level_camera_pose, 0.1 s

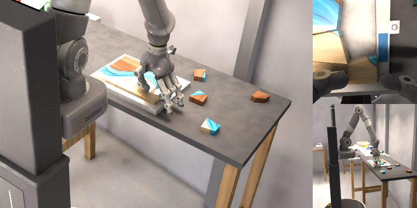R 69 881 1258, 2 100 2, 76 0 -65, 45, tips 0 -36 158, 30 95 176, 0 32 160, -30 94 176. Base. Camera 926, 5 59 81, 100 -9 0
R517720565502600502576500435045t500500500i500500500m500500500r500500500 B500500500

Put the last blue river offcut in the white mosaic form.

R522717562502600502578500437047i500518490m500502500r500521489
